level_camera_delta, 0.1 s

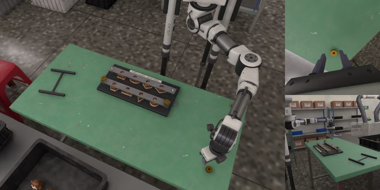R 286 941 339, 0 100 1, 91 -1 41, 43. Base. Camera 1023, 0 81 58, 100 0 0

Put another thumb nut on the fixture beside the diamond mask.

R510527481499488500500 B500500500
